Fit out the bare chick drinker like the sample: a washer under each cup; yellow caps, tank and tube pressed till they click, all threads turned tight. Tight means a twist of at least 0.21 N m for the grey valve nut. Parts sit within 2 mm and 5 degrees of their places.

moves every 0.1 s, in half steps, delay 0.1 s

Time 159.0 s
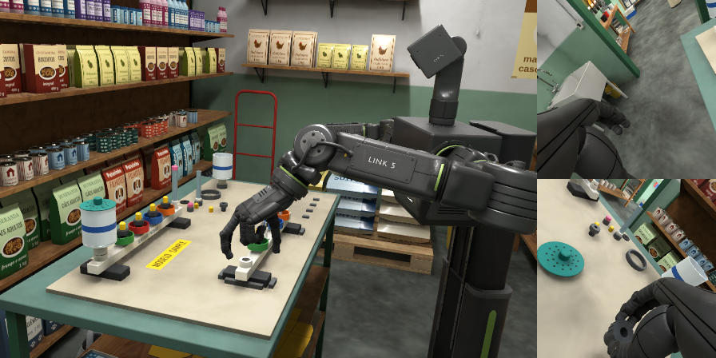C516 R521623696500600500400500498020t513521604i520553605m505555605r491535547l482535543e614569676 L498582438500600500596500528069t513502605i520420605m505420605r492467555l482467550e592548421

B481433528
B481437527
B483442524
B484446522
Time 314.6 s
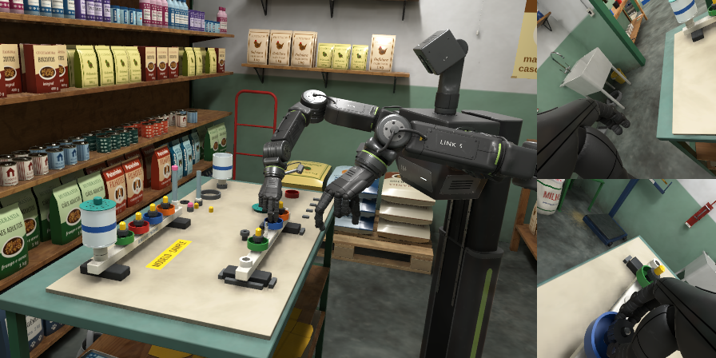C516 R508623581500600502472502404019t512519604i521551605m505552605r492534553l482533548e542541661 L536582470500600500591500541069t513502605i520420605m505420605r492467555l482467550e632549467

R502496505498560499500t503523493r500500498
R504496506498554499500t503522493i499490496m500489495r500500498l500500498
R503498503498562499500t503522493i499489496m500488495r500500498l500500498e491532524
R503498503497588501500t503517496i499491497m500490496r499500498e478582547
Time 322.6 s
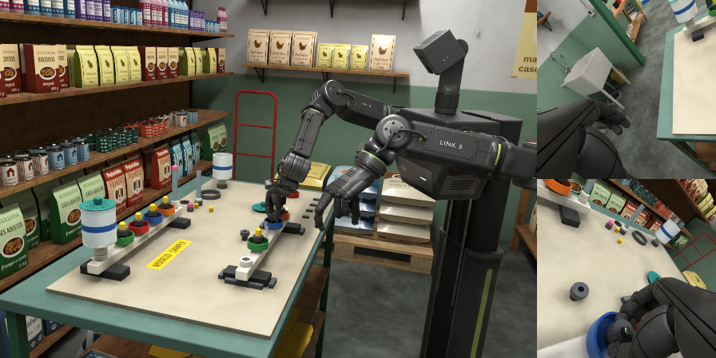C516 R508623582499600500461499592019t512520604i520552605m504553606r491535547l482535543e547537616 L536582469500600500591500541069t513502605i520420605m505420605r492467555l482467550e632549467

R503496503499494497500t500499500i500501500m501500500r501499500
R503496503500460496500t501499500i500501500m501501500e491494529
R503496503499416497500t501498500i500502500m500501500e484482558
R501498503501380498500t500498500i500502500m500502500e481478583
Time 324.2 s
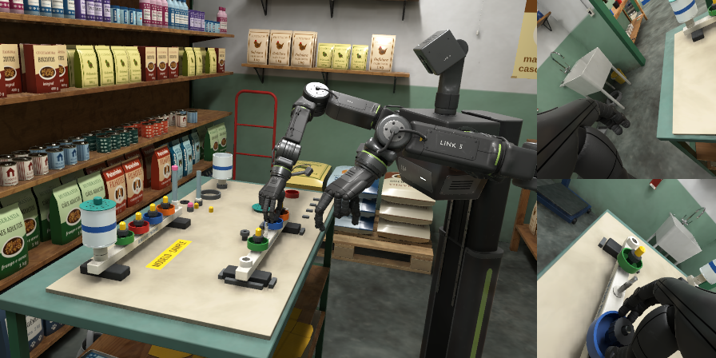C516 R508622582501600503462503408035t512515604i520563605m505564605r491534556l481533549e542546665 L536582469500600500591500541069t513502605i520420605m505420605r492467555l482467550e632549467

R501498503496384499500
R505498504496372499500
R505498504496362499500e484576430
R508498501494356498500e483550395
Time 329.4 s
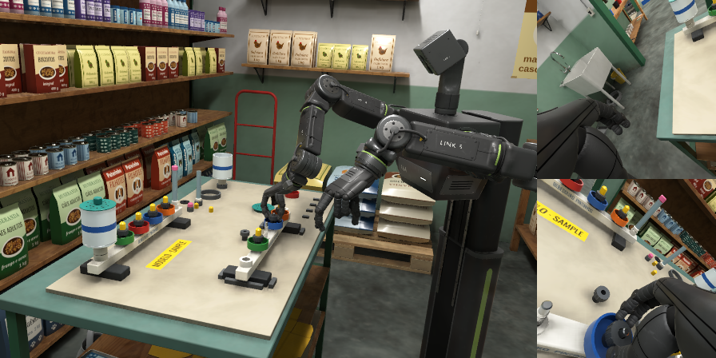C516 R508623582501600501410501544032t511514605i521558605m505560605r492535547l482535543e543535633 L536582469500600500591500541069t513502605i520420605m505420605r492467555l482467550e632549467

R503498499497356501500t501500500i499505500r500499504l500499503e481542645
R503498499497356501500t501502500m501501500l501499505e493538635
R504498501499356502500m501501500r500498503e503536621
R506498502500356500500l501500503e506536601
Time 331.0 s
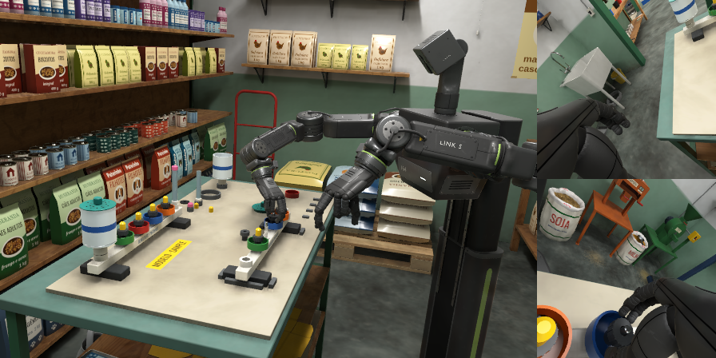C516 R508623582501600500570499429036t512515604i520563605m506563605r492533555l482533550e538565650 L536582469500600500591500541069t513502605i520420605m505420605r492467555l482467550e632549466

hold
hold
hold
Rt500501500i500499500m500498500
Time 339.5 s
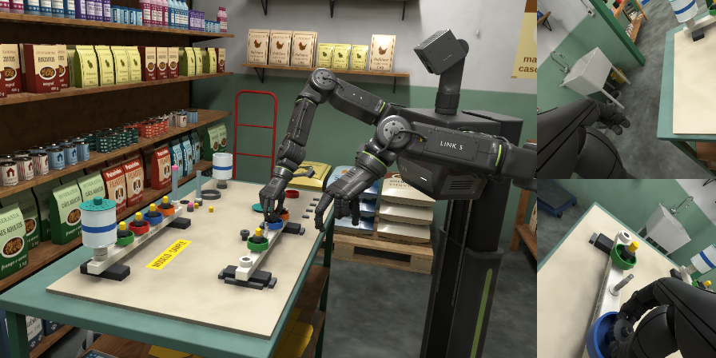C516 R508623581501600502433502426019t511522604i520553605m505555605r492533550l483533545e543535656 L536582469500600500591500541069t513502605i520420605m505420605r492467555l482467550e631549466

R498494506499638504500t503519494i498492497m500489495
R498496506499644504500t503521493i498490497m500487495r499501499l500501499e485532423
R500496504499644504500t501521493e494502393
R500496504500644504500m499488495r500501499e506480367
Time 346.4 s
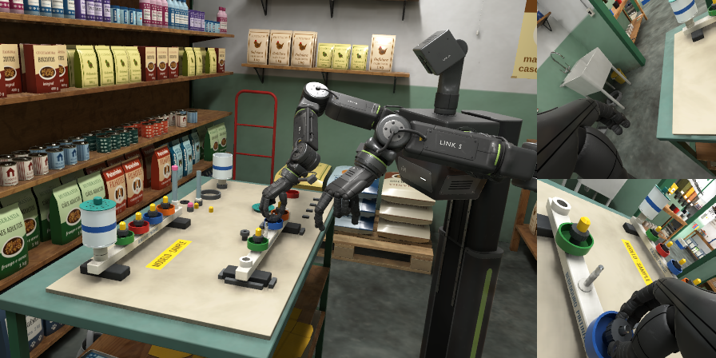C516 R508623582501600500401501487019t512521604i520553605m505553605r492535547l482535542e540542650 L536582470500600500591500541069t513502605i520420605m505420605r492467555l482467550e632549466

R503496503501644503500e516474358
R503496503502646501500e527472352
R503496503502646501500e538478352
R501496503502632501500e544486365
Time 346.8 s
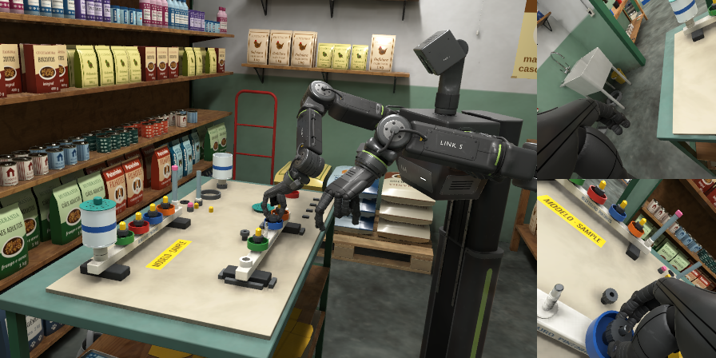C516 R508623582501600500421501561019t513521604i520553605m505552605r492535547l482535542e543538628 L536582469500600500591500541069t513502605i520420605m505420605r492467555l482467550e632549466

R502494501501592503500
hold
hold
hold
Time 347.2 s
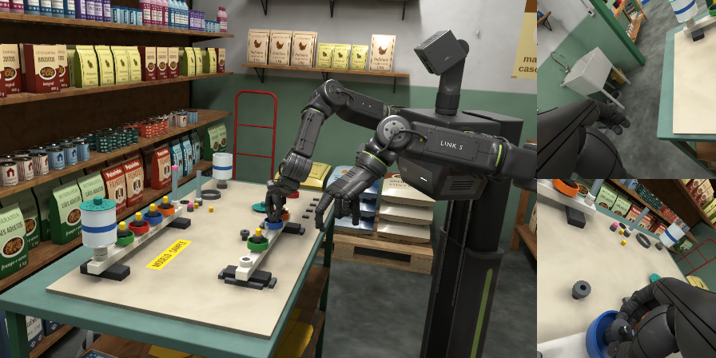C516 R508623582500600500459500591019t512521604i520553605m505552605r492535547l482535542e547537617 L536582469500600500591500541069t513502605i520420605m505420605r492467555l482467550e631549467

hold
R502498501
hold
hold
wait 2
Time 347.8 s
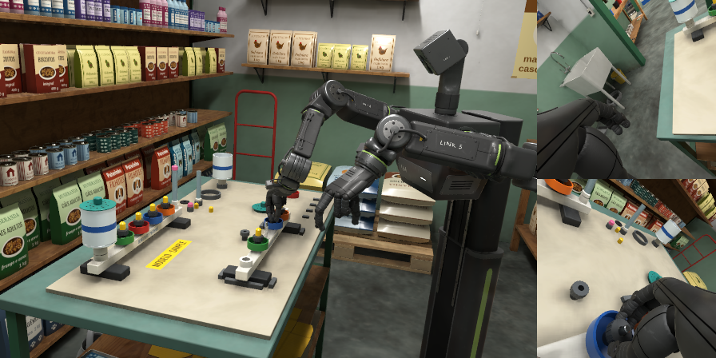C516 R508623582499600500461499592019t512521604i520553605m505552605r492535547l482535542e547537616 L536582469500600500591500541069t513502605i520420605m505420605r492467555l482467550e631549467

R501498503500500500500
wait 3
Rt502514497i499493498m500495498r500501500
R501496503501492498500t500502500i500499500m500499500r500501500
R499496504501456496500t500499500i500501500m500501500r500499500e490496532
R499496502501414498500t500499500i500501500m500501500r500499500e484484558
R499498502501378498500t500499500i500502500m500502500e479480588
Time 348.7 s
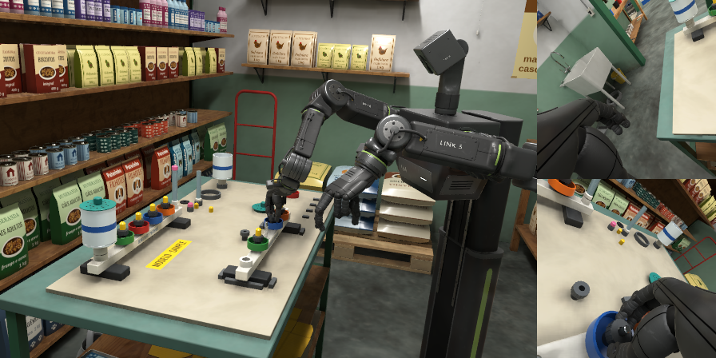C516 R508623583500600501450499587023t512518605i520554605m505554606r492535547l482535542e546536620 L536582469500600500591500541069t513502605i520420605m505420605r492467555l482467550e631549467

R502498501498362499500t500499500i500503500m500503500e472496618
R504498500498358499500t500495499i500507500m500509499r500500502l500499502e469518636
R504498500498356499500i500507500m500508500r500499505l500498504e472538646
R503498499498356499500t500498500r500499504l500499503e482546647
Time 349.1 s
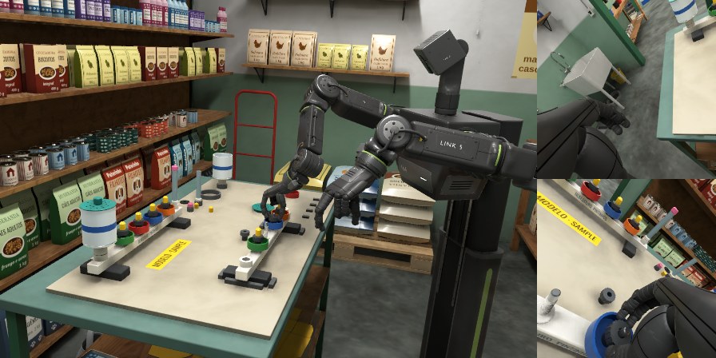C516 R508623582501600501405501530032t512515604i520560605m505560605r492535548l482534544e542536640 L536582469500600500591500541069t513502605i520420605m505420605r492467555l482467550e632549466

R503498499498356499500t500501500l501499505e493544635
R502498501497356501500r500500502e502544623
R504498501497358501500
R503498503497372501500r500500502
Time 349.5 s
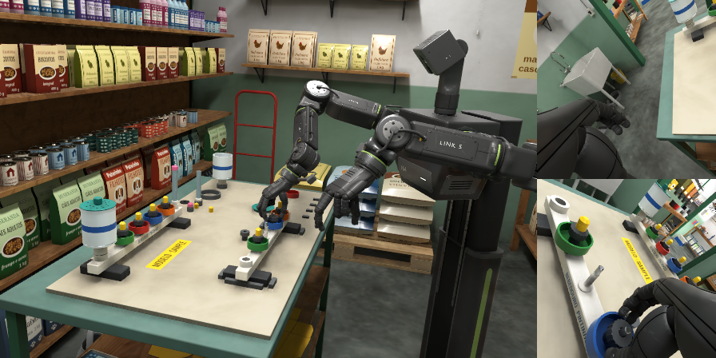C516 R508623582501600501412502453036t512515604i520563605m505563606r492534552l482533549e541542660 L536582469500600500591500541069t513502605i520420605m505420605r492467555l482467550e632549466

R501498503497388501500r500500502l500500501e506506530
R498496499497400501500e500544534
R498496499497400501500r500500502
R499498502496394499500r500500501
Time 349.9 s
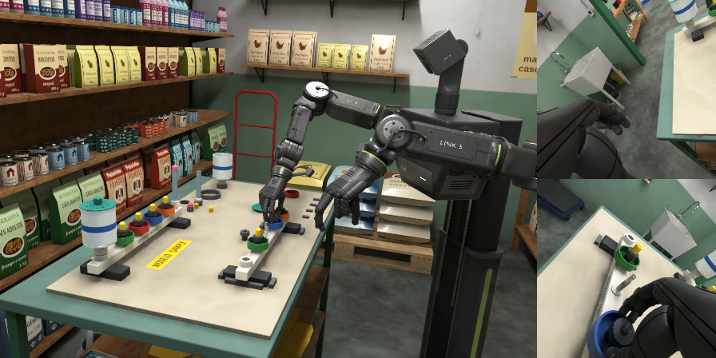C516 R508623582500600502457502410036t512515604i520563605m505563606r492534555l482533550e542547665 L536582469500600500591500541069t513502605i520420605m505420605r492467555l482467550e632549466

R502498505496384499500
R505498504494372498500
R506498502494362498500e483572423
R506500500496356499500
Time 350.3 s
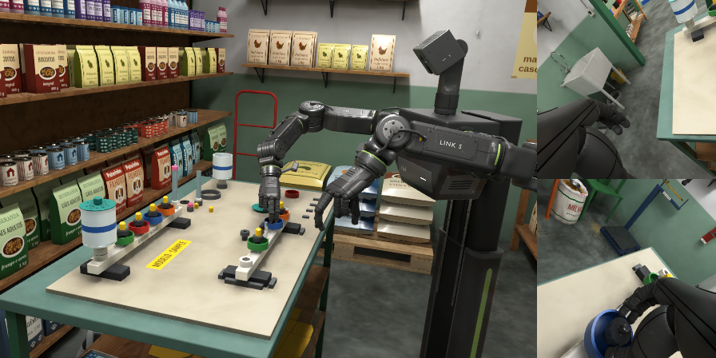C516 R508622582500600502519502402036t512515604i520563605m505563606r492534555l482533550e540563662 L536582470500600500591500541069t513502605i520420605m505420605r492467555l482467550e632549466

R506498500496376499500e488514388
R506496500498418499500
hold
hold
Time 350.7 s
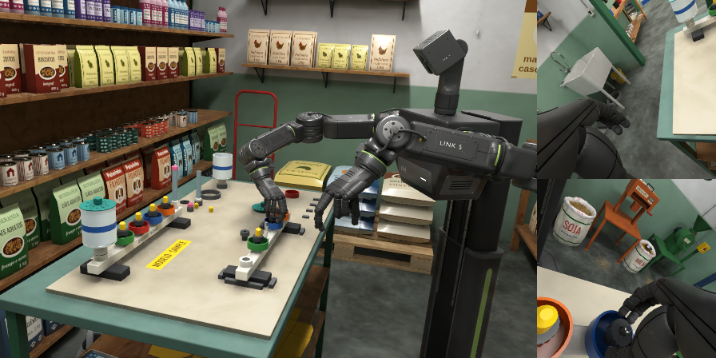C516 R508622582501600500573499432036t512515604i520563605m505563606r492534555l482533550e538565649 L536582469500600500591500541069t513502605i520420605m505420605r492467555l482467550e632549466

R503498503500496500500
R501500503
hold
hold
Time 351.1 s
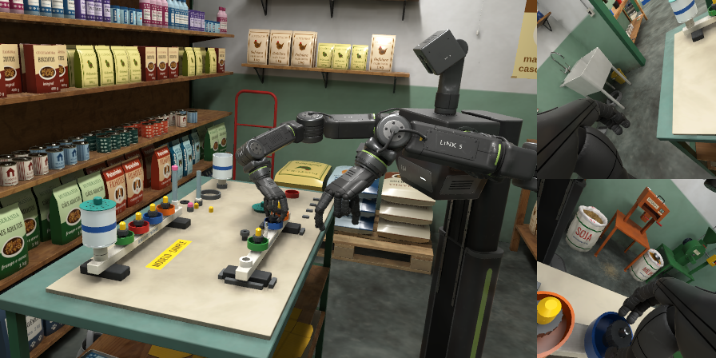C516 R508622582501600500576499434036t512515604i520563605m505563606r492534555l482533550e538565648 L536582469500600500591500541069t513502605i520420605m505420605r492467555l482467550e632549466

R501498503501500503500t500502500i500498500m500497500
R501498503t500505500i500495500m500494500
Ri500495500
R501500503499502502500t500504500i500495500m500494500
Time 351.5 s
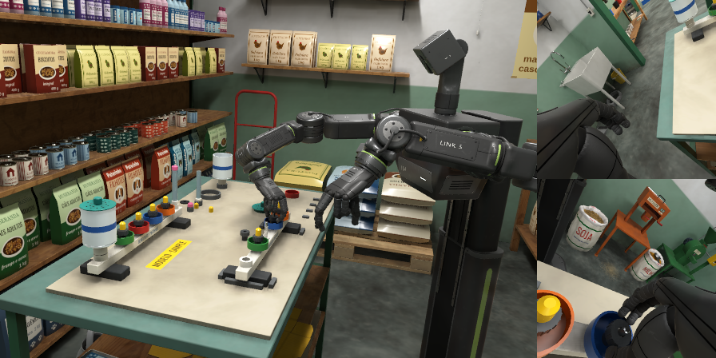C516 R508622582500600500576500434029t512518604i520560605m505559606r492534555l482533550e538565648 L536582469500600500591500541069t513502605i520420605m505420605r492467555l482467550e632549466

Rt500503500i500495500m500494500
R501500503499510502500t500504500i500495500m500494500
R501498503500544500500t500499500i500497500m500499499
R499498502500586500500t501508499i499497499m500496498r500500499l500500499e507480576
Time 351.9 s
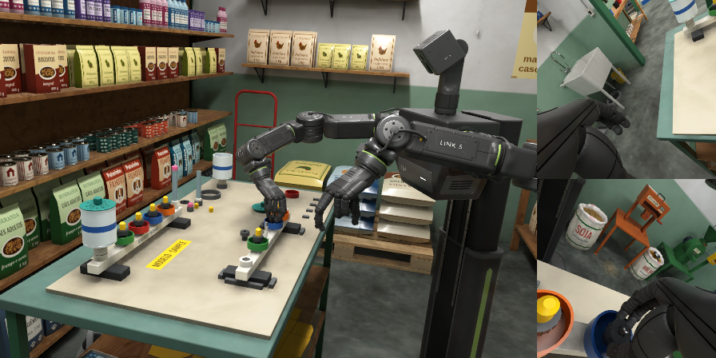C516 R508622581499600500574501432023t512520605i520555606m505555606r492534555l482533550e538564650 L536582469500600500591500541069t513502605i520420605m505420605r492467555l482467550e632549466

R499498504500620500500t502517495i499493497m500492496r500500498l500500498
R500498504497634501500t503523492i498489496m500489495r500500497e517440590
R501498503497634501500t503520493m500491496l501500498
R504498501495626502500t503519494r500500498l501501498
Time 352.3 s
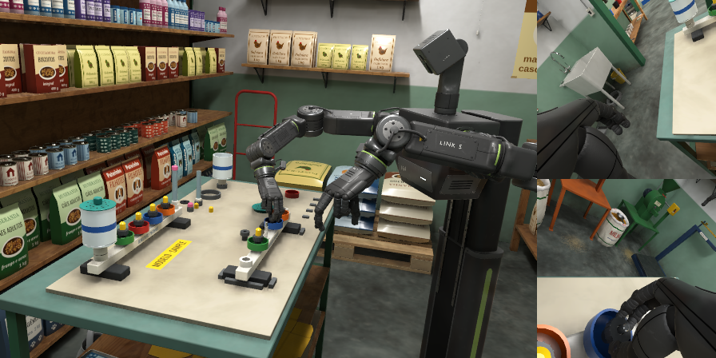C516 R507623582499600502520503402019t512523604i520555605m505553605r492534553l482533548e540556664 L536582470500600500591500541069t513502605i520420605m505420605r492467555l482467550e632549466

R504496500496612500500r500500498
R504496501496594500500r500500498l500500498e517366440
R504496501496578499500r500500498l500500498e515398439
R504498501498570499500e504460472
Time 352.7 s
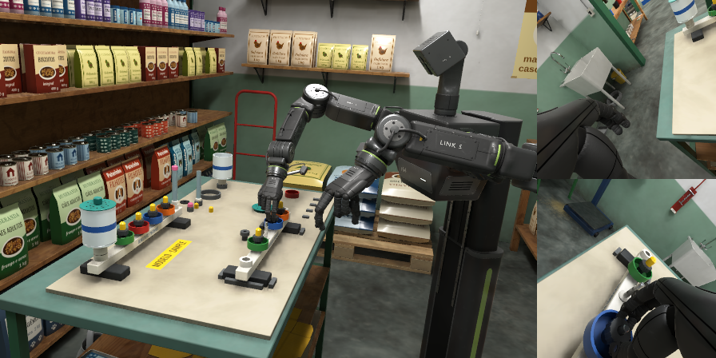C516 R507623582499600501460501408019t511522604i520554605m505552604r492534551l483533546e543537659 L536582470500600500591500541069t513502605i520420605m505420605r492467555l482467550e631549467

R504498500498576499500t505520493r500500498l500500498e493528508
R502498501497600501500e483572521
R499496502497622503500
R499496502499638504500t508520494r500501499l500501499
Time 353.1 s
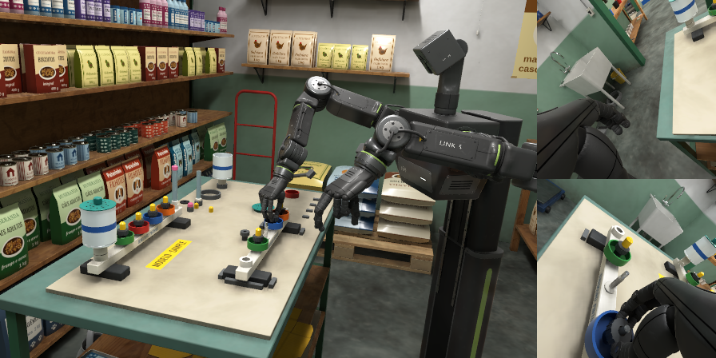C516 R508623582501600501424502435018t510523604i520554605m505553605r492534548l482533544e541542660 L535582470500600500591500541069t513502605i520420605m505420605r492467555l482467550e632549466

R500496500499644504500e484520413
R500496500500646504500e494488378
R500496500501646503500e507464355
R500498500501644503500t506521493m500492497r499501499l500501500e520458343
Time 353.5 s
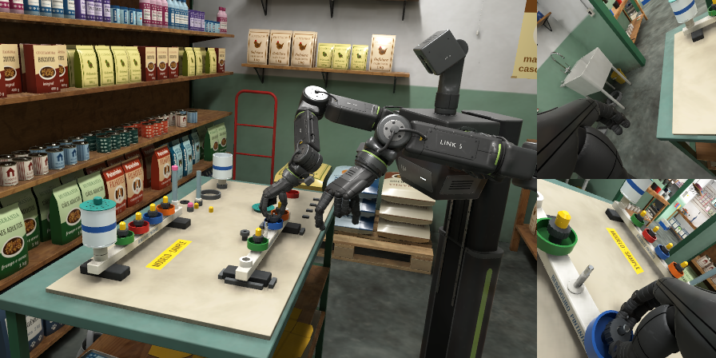C516 R508623582501600500400501508019t511522604i520554605m505552604r492534548l482534543e540543645 L536582470500600500591500541069t513502605i520420605m505420605r492467555l482467550e632549467

R499496502501644503500e532462345
R499496502501646503500e541474349
R499496502501630503500e546484365
R498496499501588503500
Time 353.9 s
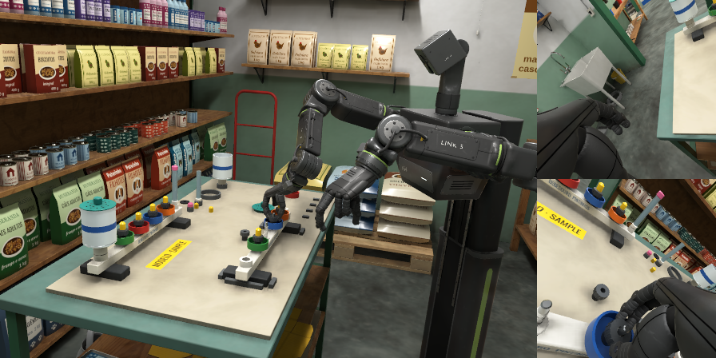C516 R508623583500600500436500577019t510521604i520553605m506552605r491535547l482535543e545537622 L536582469500600500591500541069t513502605i520420605m505420605r492467555l482467550e631549467

Rt510522493r500501500
R499496502500516500500
R499496502
Rt513522492m499491496
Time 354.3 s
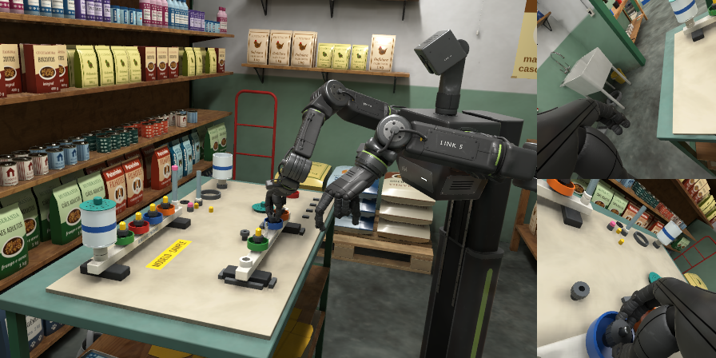C516 R508623582499600500460499592018t508522604i520553605m506553605r491536547l482535543e547537616 L536582470500600500591500541069t513502605i520420605m505420605r492467555l482467550e631549467

Rt512519494i499493498m499492497
Rt505508499i499497499m500497499
R501498503t500499500i500500499m501500500
R501498503499500497500t500499500i500501500m501501500
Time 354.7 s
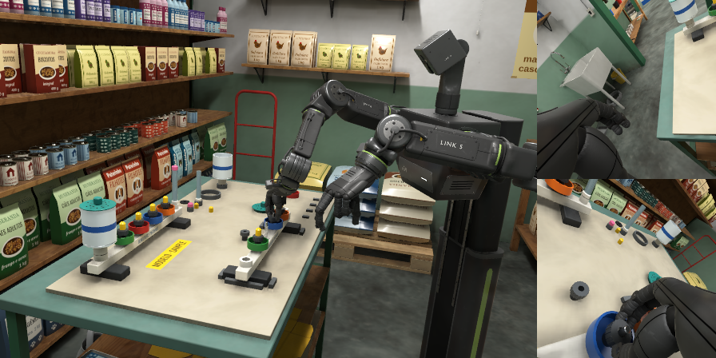C516 R508623582499600500460499592020t507521604i520553605m505553605r491536547l482535543e548537616 L536582469500600500591500541069t513502605i520420605m505420605r492467555l482467550e631549467

R501498503499498497500t501499500i500502500m500502500
R503498503501466498500t501499500i500503501m500503500e490498526
R501498503501426498500t501497500i500505501m500505500e484490554
R501498503500390500500t504494500i500507500m500508500r500500503l500500502
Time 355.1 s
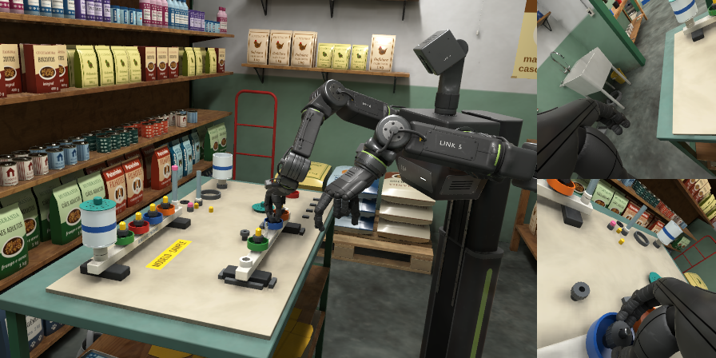C516 R507623583500600500453500588025t507518604i520556605m506556605r491536547l482535543e546536620 L536582469500600500591500541069t513502605i520420605m505420605r492467555l482467550e631549467

R502498501498374499500t505495500i500506500r500499504l500498504e475492598
R504498500498366499500t504499500i500504500r500498506l501497504e469516625
R505500498498366499500m499501500l501499504e468536638
R503498499498364499500r500500502l501500503e478542641
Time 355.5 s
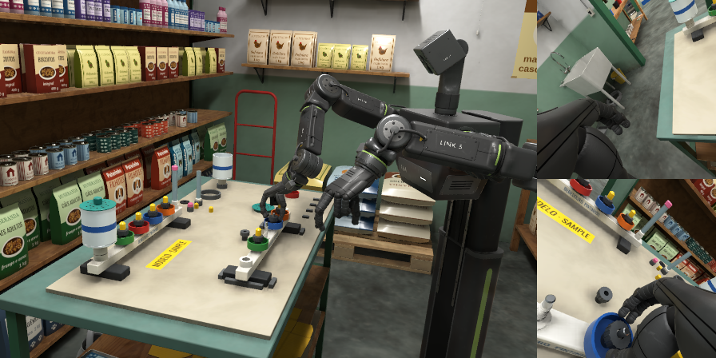C516 R508623582501600501408501538036t512514604i520562605m506563605r492534552l482533547e542536637 L536582469500600500591500541069t513502605i520420605m505420605r492467555l482467550e632549467

R503498499497364501500t501501501r500500502e488546637
R502498501499364502500l500500501
R501498503499368502500e503536602
R500498504497398501500
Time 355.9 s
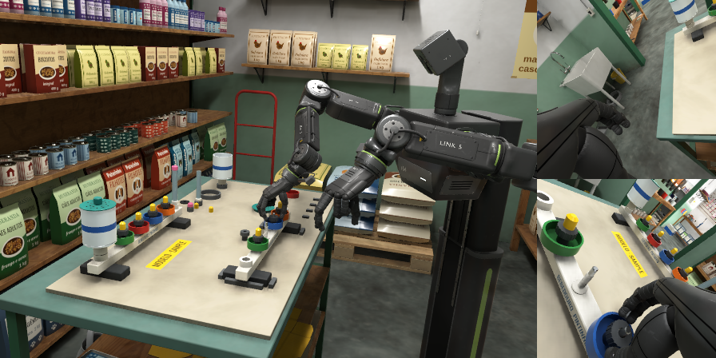C516 R508623582501600501407501464035t513515605i520563605m505563605r492534555l482533550e541542657 L536582469500600500591500541069t513502605i520420605m505420605r492467555l482467550e632549466

R499498504497440501500
hold
hold
hold
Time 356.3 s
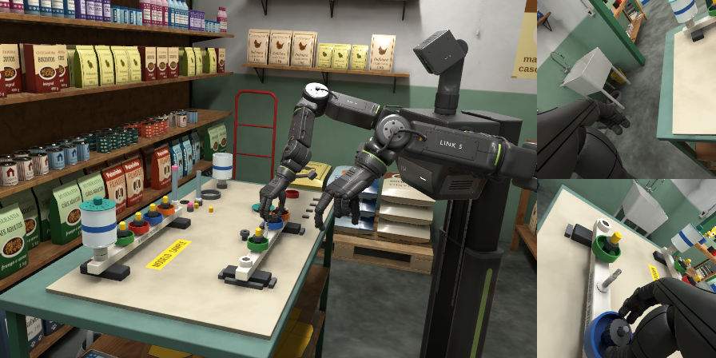C516 R507622582500600500425500434035t513515605i520563605m505563605r492534555l482533550e542543662 L536582469500600500591500541069t513502605i520420605m505420605r492467555l482467550e632549466

hold
R503498503t500506500i500496500m500495500
R503498503498500499500i500495500
Rt500506500i500495500m500495500
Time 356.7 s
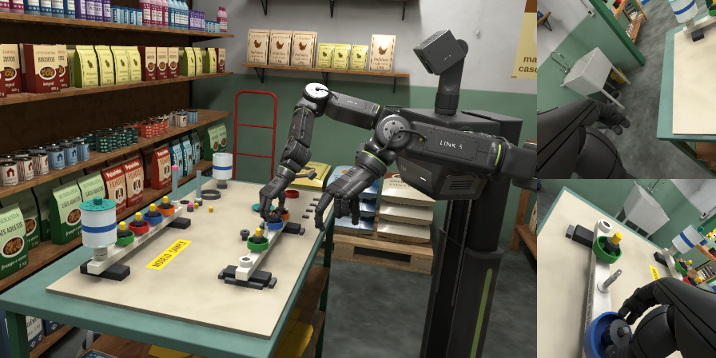C516 R508622582500600500425500434028t513519605i520559605m505559605r492534555l482533550e542543662 L536582469500600500591500541069t513502605i520420605m505420605r492467555l482467550e632549466

R501498503498502499500t500501500i500495500m500495500
R501498503i500495500m500495500
Ri500495500m500495500
Ri500500499m500494500
